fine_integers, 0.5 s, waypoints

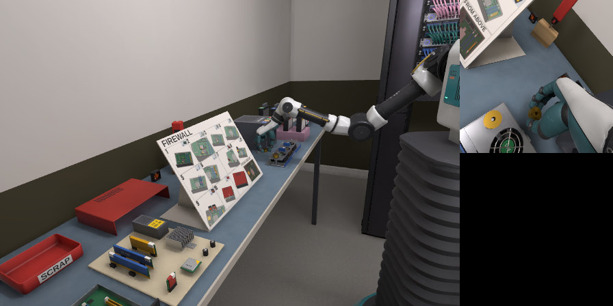R 621 -340 56, 0 1 -100, 99 12 0, 19, tips 15 28 124, 24 60 125, 6 64 125, -10 42 60, -22 40 54. Base. Camera 563 857 479, 18 -92 -34, -98 -16 -6
62133,-33979,5616,-20793,-23464,-48,1923,1456,2772,12436,2381,6027,12510,625,6362,12540,-961,4170,5951,-2151,4025,5407,0,0,0

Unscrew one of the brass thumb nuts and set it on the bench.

65641,-38354,2071,-23402,-20958,-70,299,1565,3585,12271,2270,5470,12369,625,5862,12440,-980,4251,5654,-2120,4124,5170,-4,6,1
